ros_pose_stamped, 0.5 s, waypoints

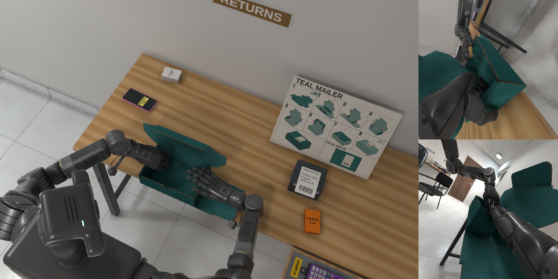R 471 -123 807, -2 60 -80, 16 79 59, 29, tips 50 105 75, 27 144 96, 4 153 102, -18 145 97, -41 121 86. L 493 94 834, 40 2 -91, -5 100 1, 47, tips 15 -16 124, 21 -79 125, 4 -78 126, -13 -79 122, -27 -81 109. Base. Camera -139 -363 2257, 49 19 -85, 43 -90 5
right_pose: {position: {x: 0.4711, y: -0.1232, z: 0.8074}, orientation: {x: -0.072, y: -0.945, z: -0.316, w: 0.036}}
right_gripper: {position: 0.0285}
right_thumb: {thumb_x: 0.0502, thumb_y: 0.1049, thumb_z: 0.0754}
right_index: {index_x: 0.0268, index_y: 0.1437, index_z: 0.0965}
right_middle: {middle_x: 0.0044, middle_y: 0.1532, middle_z: 0.1022}
right_ring: {ring_x: -0.0180, ring_y: 0.1452, ring_z: 0.0971}
right_little: {little_x: -0.0407, little_y: 0.1214, little_z: 0.0864}
left_pose: {position: {x: 0.4932, y: 0.0940, z: 0.8335}, orientation: {x: -0.022, y: 0.978, z: 0.008, w: 0.207}}
left_gripper: {position: 0.0475}
left_thumb: {thumb_x: 0.0148, thumb_y: -0.0158, thumb_z: 0.1243}
left_index: {index_x: 0.0206, index_y: -0.0785, index_z: 0.1251}
left_middle: {middle_x: 0.0043, middle_y: -0.0779, middle_z: 0.1255}
left_ring: {ring_x: -0.0128, ring_y: -0.0790, ring_z: 0.1220}
left_little: {little_x: -0.0271, little_y: -0.0812, little_z: 0.1089}
base: {forward: 0.0000, left: 0.0000, turn_left: 0.000}

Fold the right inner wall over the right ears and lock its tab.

right_pose: {position: {x: 0.4097, y: -0.1587, z: 0.8405}, orientation: {x: -0.137, y: -0.944, z: -0.298, w: 0.006}}
right_gripper: {position: 0.0294}
right_thumb: {thumb_x: 0.0556, thumb_y: 0.1039, thumb_z: 0.0743}
right_index: {index_x: 0.0269, index_y: 0.1438, index_z: 0.0963}
right_middle: {middle_x: 0.0044, middle_y: 0.1533, middle_z: 0.1020}
right_ring: {ring_x: -0.0181, ring_y: 0.1452, ring_z: 0.0971}
right_little: {little_x: -0.0397, little_y: 0.1222, little_z: 0.0856}
left_pose: {position: {x: 0.4898, y: 0.0883, z: 0.8321}, orientation: {x: -0.009, y: 0.989, z: 0.047, w: 0.142}}
left_gripper: {position: 0.0748}
left_thumb: {thumb_x: 0.0148, thumb_y: -0.0018, thumb_z: 0.1243}
left_index: {index_x: 0.0206, index_y: -0.0915, index_z: 0.1251}
left_middle: {middle_x: 0.0043, middle_y: -0.0919, middle_z: 0.1255}
left_ring: {ring_x: -0.0128, ring_y: -0.0920, ring_z: 0.1220}
left_little: {little_x: -0.0273, little_y: -0.0937, little_z: 0.1073}
